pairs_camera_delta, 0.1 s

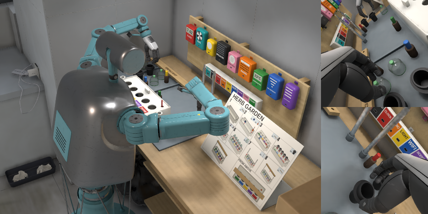R 212 24 1931, -1 83 56, 70 -39 59, 50, tips 15 14 125, 24 79 126, 6 79 125. L -50 -265 2277, -1 83 56, -71 -40 58, 21, tips 16 -28 124, 23 -65 126, 7 -65 125. Base. Camera 1193, 1 -82 -57

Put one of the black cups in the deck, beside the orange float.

R: position x=-1 y=+10 z=+6 grip=-8 thumb thumb_x=+0 thumb_y=+4 thumb_z=+0 index index_x=+0 index_y=-5 index_z=+0 middle middle_x=+0 middle_y=-5 middle_z=+0 | L: position x=+0 y=+0 z=+0 grip=+1 thumb thumb_x=+0 thumb_y=+0 thumb_z=-1 index index_x=+0 index_y=+0 index_z=+0 | base forward=+0 left=+0 turn_left=+0.0
